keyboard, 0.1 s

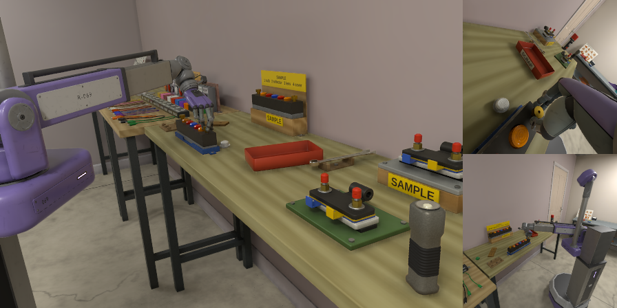R -110 296 1325, 0 100 0, 60 0 -80, 19, tips 14 30 122, 24 63 123, 6 65 123, -8 30 71, -17 30 61. Base. Camera 387, -2 29 96, 100 8 0

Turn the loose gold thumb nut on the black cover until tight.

> q12 z6 thumb 0 -4 1 index 1 6 0 middle 0 5 1
